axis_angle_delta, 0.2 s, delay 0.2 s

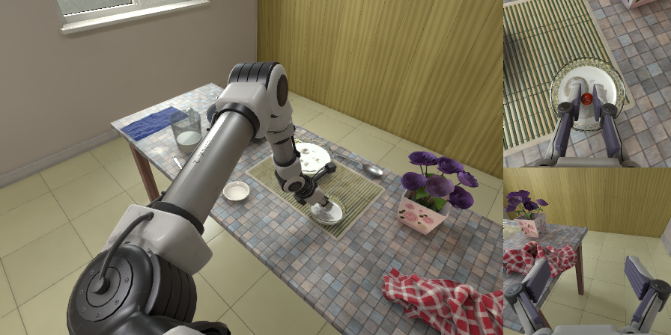R 566 -303 228, 89 44 -13, 44 -90 2, 96. L 641 428 82, 65 -16 -74, -23 -97 0, 16. Camera 104 69 768, 42 62 -67, 82 -57 0

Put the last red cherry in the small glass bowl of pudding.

right position: 0.0 0.0 0.0
left position: 0.2 0.0 -0.5; rotation: -0.62 -0.78 -0.03 0.2; gripper: 1.5
